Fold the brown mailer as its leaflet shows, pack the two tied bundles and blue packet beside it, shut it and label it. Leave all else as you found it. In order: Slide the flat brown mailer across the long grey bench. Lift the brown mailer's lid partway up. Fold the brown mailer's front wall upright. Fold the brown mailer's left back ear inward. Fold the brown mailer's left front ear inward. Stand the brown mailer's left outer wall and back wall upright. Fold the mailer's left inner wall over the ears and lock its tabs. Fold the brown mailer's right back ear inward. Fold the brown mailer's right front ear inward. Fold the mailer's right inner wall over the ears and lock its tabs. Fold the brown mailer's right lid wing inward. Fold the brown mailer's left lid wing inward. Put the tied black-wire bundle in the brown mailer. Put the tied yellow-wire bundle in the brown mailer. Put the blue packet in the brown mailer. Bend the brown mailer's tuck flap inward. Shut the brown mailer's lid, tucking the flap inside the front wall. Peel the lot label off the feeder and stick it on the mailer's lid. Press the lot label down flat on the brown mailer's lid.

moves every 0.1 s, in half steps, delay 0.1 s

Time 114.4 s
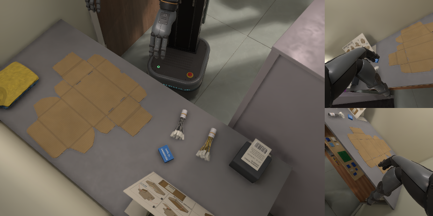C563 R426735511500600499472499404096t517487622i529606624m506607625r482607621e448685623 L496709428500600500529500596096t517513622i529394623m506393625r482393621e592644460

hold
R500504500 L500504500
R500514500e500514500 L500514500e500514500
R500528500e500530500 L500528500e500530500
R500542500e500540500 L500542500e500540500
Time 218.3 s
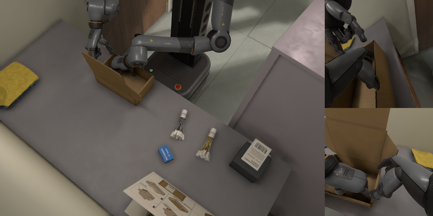C563 R433758446539588473438503422049t517503623i528594624m506544576r487540567e437742564 L452782445499600505594503466065t517511622i528403626m506456575r487460567e560732451

Ri500497501m500500499 Lt498505497i500498499
Ri500498501
hold
R498506494 Lt498503499
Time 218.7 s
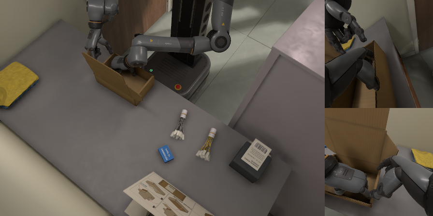C563 R432757446539588473438504422047t517503623i528590625m506544575r487540567e437742564 L452782445499600505594503466066t517513621i528404625m506456575r487460567e560732451

Lt499501500i500499500
Lt499498501i500501501
Lt500497501
Lt500496502i500502501
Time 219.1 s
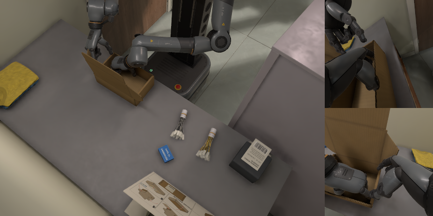C563 R432758445539588473438504422047t517503623i527590625m506544575r487540567e437742564 L452782445499600505594503466068t516514621i528403625m506456575r487460567e560732451

Lt500495502
Lt500494502i500502500
R496506495502500503500 Lt501494502i500501500
R497512492507500510500m500501500 Lt501493502
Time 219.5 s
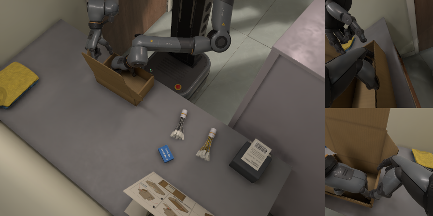C563 R432758445539588473438503422047t517503623i527590625m506544575r487540567e437742564 L452782444499600505594503466067t516513622i528403626m506456575r487460567e560732451

R497518490510500510500
R499524491506500505500
R498524494m500500501
R498524497504500502500
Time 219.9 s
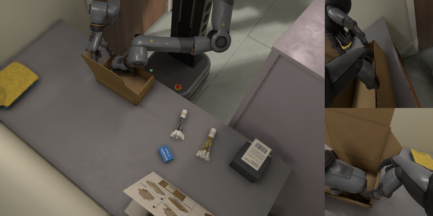C563 R432761444533591476437503422047t517503623i527589625m506544575r487540567e437742562 L452782444499600505594503466066t517512622i528402626m506456575r487460567e560732451

R496526498506500505500 Lt501493501
R496530498506500508500t498501500
R496528501t496501500
R493522500504500502500 Lt501494501
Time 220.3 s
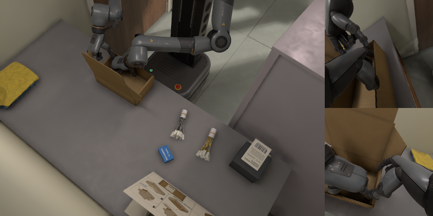C563 R433764444530593478437502423048t520502623i527590625m506544575r487540567e438742561 L452782444499600505594502466066t517512622i528401625m506456575r487460567e560732451

Rt495501500i500499499 Lt501496501i499504501
R491518501t494501500 L501530502t501498500i499505501
Rm500500499
R490518503t493502500
R490524503 Lt501496501i499505501
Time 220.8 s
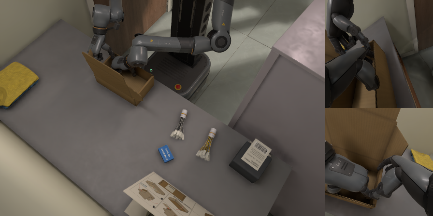C563 R433764444529593478437502423047t519503623i527589624m506544575r487540567e438742561 L452782444499600505594502466067t517512621i528401625m506456575r487460567e560732450

R490530503t493502500m500499500
R490534503t492502500i500500501 Lt502496501
R490538503 Li500506501
Rt491502500
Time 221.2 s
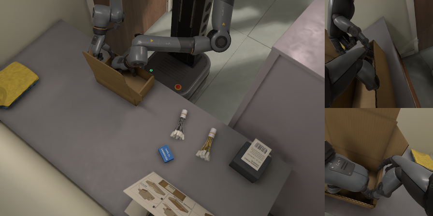C563 R433765444529593478437501423047t519502624i527589624m506543575r487540567e438742561 L452782444499600504594502466067t517512621i528401625m506456575r487460567e560732451

Rt491503500
Li499507502
Rt490504500 Li499508502
Rm500501500
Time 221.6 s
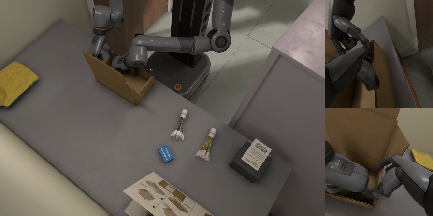C563 R433765444529593478436502423048t519502624i527589625m506543575r487540567e438742561 L452782444500600504594502466066t517512622i528401625m506456575r487460567e560732450

L504530499
Rt489504499 L509530496
R490524503t489505499 L511530495i499507501
R488506504 L511530495i499507501
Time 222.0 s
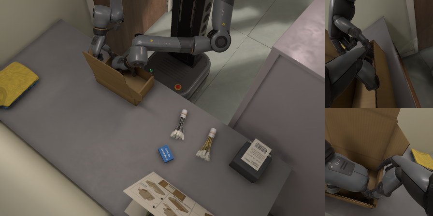C563 R433765443530593478436502423048t519502624i527590625m506544575r487540567e439742561 L452782444500600504594502466066t517511622i528401626m506456575r487460567e560732450

R488490504 Li499507501
R487474502t489504499 Lt502498500
R487468502
R490478500t491502498 Li499509502
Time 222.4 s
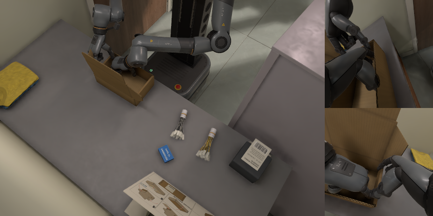C563 R433763444530593479436503423045t516505624i527589625m506544575r487540567e438742560 L453782444500600505594501466066t517510622i528400625m506456575r487460567e560732450

R492496499
R493510497t495499499 Li499510502
R493522500m500499501
R493530500504498502500t497499499i500500499
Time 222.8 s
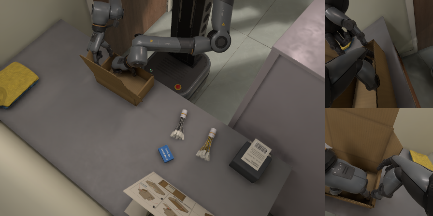C563 R433761444529593478436502423045t513505623i527589625m506544575r487540567e438742560 L453782444500600504594501466066t517511621i528400625m506456575r487460567e560732450

R493540500505498504500
R497550500505498506500t496499500
R497558500505498506500t496500501m500500499
R497570500506498505500
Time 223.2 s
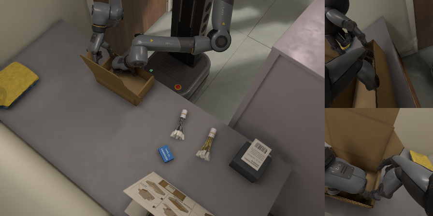C563 R433761444528594479436502423045t516504622i527588625m506543576r487540567e438742559 L453782444500600504594501466066t517510621i528400625m506456575r487460567e560732450

R500574500i500502500
R494508492502500499500t494503500m500501500 L494506492502500499500t503498501 B500500500
Ri500502500
Rt495501500i500502500
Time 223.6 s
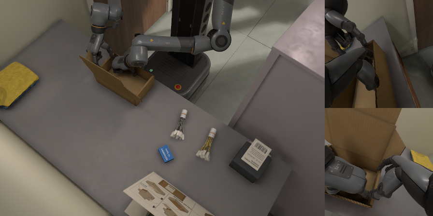C563 R432761443530594484437506422045t514504623i527589625m506544575r487540567e437742557 L452782444500600505594501466064t519510622i528403626m506456575r487460567e560732450

Rt498502500 Lt499499500
Rt499503500 L506508498
Rt499502500i500501500
Rt500502500 Lt500499500
